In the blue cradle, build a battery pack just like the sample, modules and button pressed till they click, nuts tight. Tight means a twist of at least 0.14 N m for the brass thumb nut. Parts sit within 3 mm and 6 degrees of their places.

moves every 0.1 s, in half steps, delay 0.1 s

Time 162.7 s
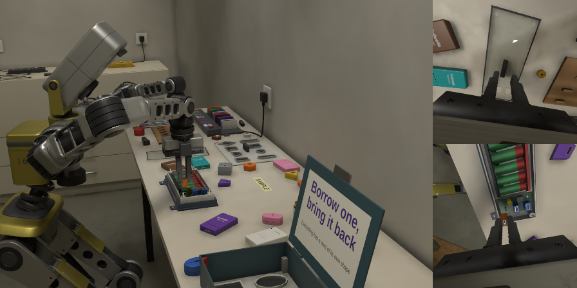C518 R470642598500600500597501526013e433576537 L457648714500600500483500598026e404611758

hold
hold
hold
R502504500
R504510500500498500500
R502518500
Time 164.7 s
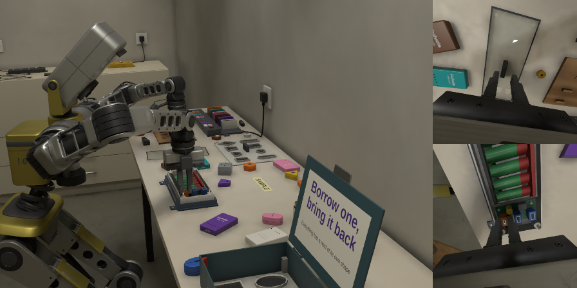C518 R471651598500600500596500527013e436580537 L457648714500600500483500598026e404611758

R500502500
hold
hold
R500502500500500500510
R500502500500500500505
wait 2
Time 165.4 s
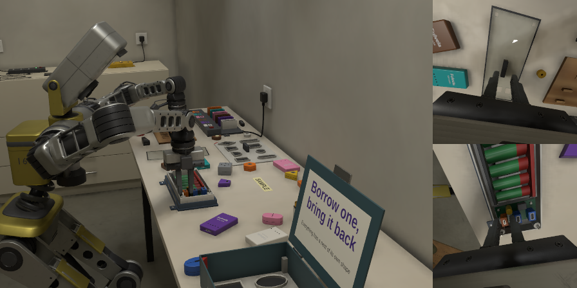C518 R471651598500600500596500527018e436580537 L457648714500600500483500598026e404611758

R502490500 L498506498
R502472498e492484502 L498514496
R522458487500514500500 L498526496500498500500
R557454466500540500500 L498538496
R588454447500560502500 L500540498
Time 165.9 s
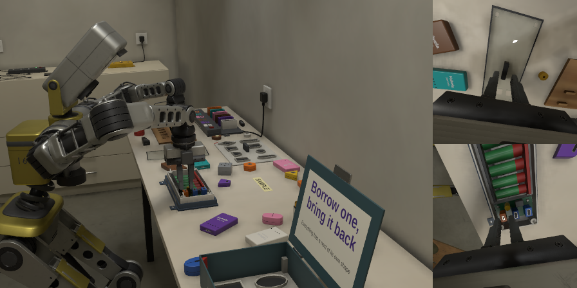C518 R474644596500600500598500519018e435577537 L457652713500600500482500598026e403612759

R604458436500570502500 L500530498
R600464440500566500500 L500518500
R584470449500556498500e517498529 L500510500
R559480464500540498500 L500506500
R531488481498522498500
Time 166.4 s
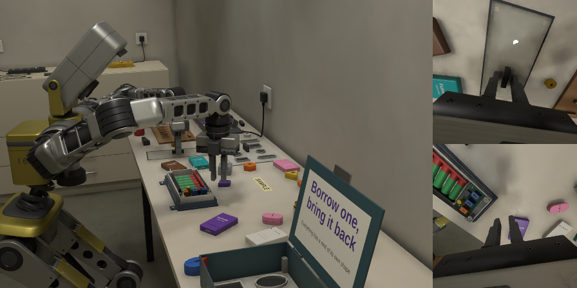C518 R497635582499600501594501466018e438578542 L457658712500600500482500598026e402613759

R514496493
R504500500500502500500
hold
hold
R500500500
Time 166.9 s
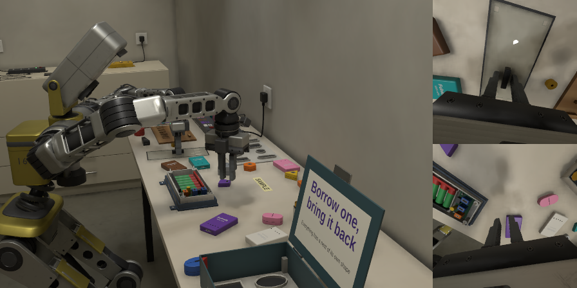C518 R501633580500600500590501457018e439578544 L457658712500600500482500598026e402613759

L500500500500500500474
hold
hold
hold
L500490500
L500474500e504488498
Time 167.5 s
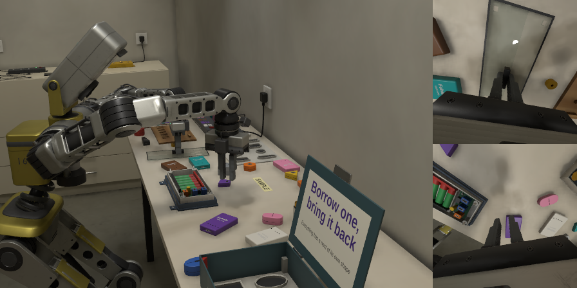C518 R502633580500600500590500457018e439578544 L457657712500600500482500598011e402613759

L502448492500504500500e514482493
L505418476500512500500e536476487
L510420444502526500500
L514450405500542500500
L519478379500554502500
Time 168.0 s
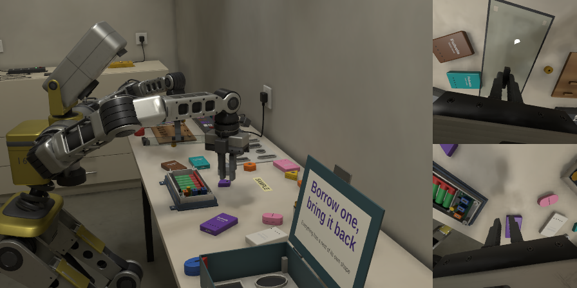C518 R501633580500600500590500457018e439578544 L459642704500600500496500600011e410609756

L521492371500558500500e603480432
L521496371500558500500e597480422
L521496371498560500500e587474415
L521498369498560500500e576468407
L521496369498558498500e570474395
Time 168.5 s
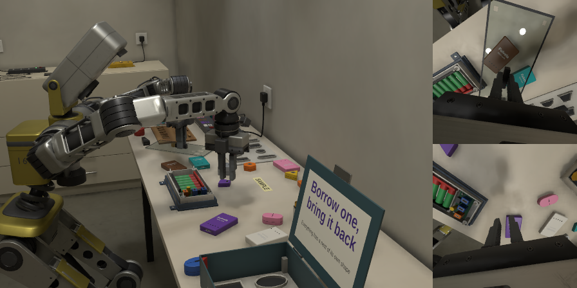C518 R502633580500600500590500457018e439578544 L464640669499600500549500587011e437603736

L521496371498558498500e562484390
L521496371500558500500
L521498371500558500500
L523496371498558498500
L520506389498550498500
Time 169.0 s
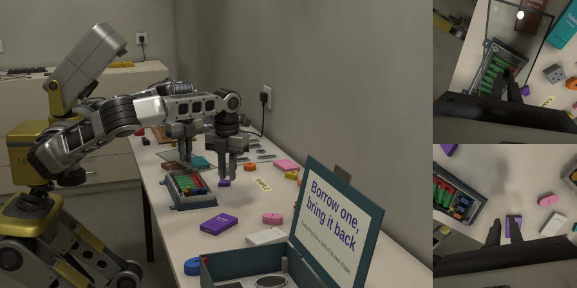C518 R502633580500600500590500457018e439578544 L470639634499600501588500548011e453598705

L513522421498536498500
L508528456498522500500
L507522484
L504512498
hold
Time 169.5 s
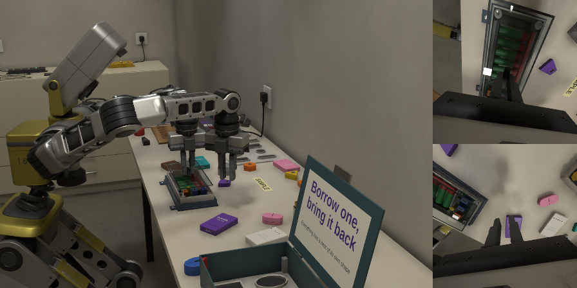C518 R502633580500600500590500457018e439578544 L472643618500600500597500526011e456601687

hold
hold
L500502500e498490502
L500504500e498492504
L500506502e500500502
L500508502e502508500
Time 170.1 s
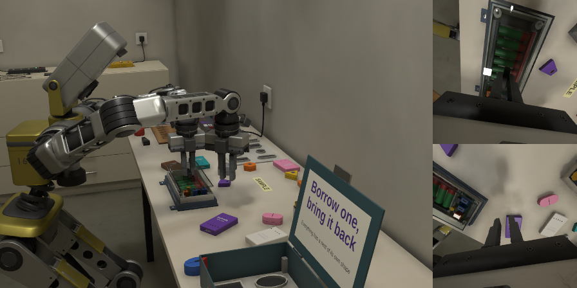C518 R502633580500600500590500457018e439578544 L472644618500600500597500526011e456600688

L500510500
L500512500
L502512500
L502510500
L500510500
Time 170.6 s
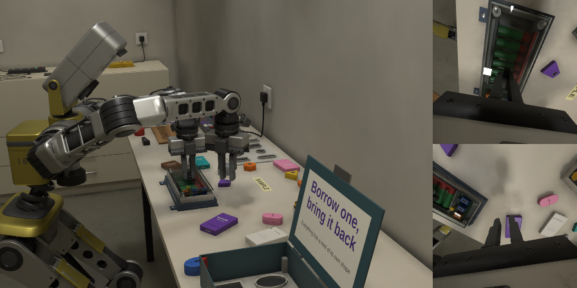C518 R502633580500600500590500457018e439578544 L472647619500600500596500526011e456602688

L498510500
L500506500
L500502500
hold
hold
L500502500500500500513
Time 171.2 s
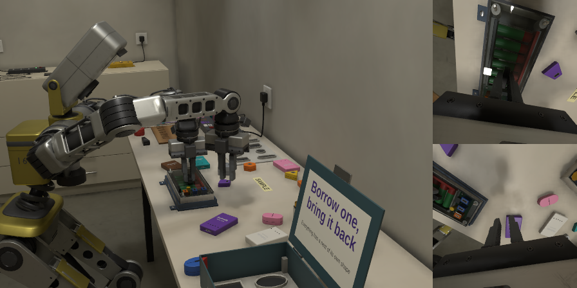C518 R502633580500600500590500457018e439578544 L472649619500600500596500526011e456603688

hold
hold
hold
L500490500
L500474500
L500456500500484500500
